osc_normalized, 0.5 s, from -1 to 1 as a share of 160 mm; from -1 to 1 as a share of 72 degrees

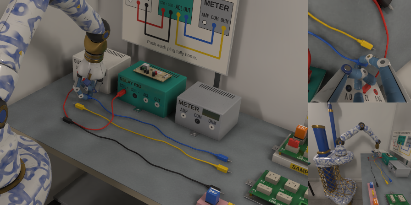R 583 152 25, 0 17 -99, 0 99 17, 17, tips 0 27 105, 11 1 142, -12 1 143. Base. Camera -469 -754 863, 72 45 -53, 55 -83 6

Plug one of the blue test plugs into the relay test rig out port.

[-0.029, -0.365, 0.352, 0.042, -0.015, -0.365, 0.96, 0.000, 0.000, 0.000, 0.000, 0.000, 0.000, 0.000, 0.000, 0.000, 0.000, 0.000, 0.000]
